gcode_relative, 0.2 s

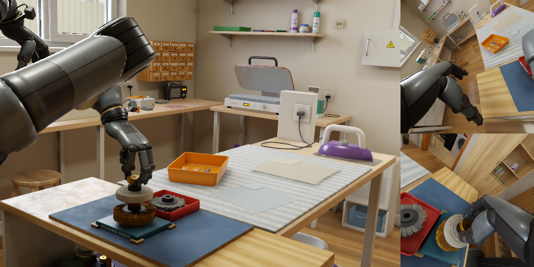R 583 -229 978, -1 -1 -100, -42 -91 1, 33, tips 17 20 123, 26 70 124, 6 70 125, -13 42 57. L 616 74 1192, 0 0 -100, -100 0 0, 96, tips 17 13 122, 29 -106 123, 6 -107 125, -18 -107 121. Camera -351 -669 1291, 94 29 -19, 30 -95 4

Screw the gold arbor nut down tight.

T1 G91 G1 X-0.3 Y0.0 Z0.2 A0.0 B0.0 C0.0 S43.0
T1 M100 (thumb) -0.1 -3.0 0.0
T1 M100 (index) 1.1 5.5 0.0
T1 M100 (middle) 0.0 7.0 0.6
T1 M100 (ring) 0.1 -0.2 3.1
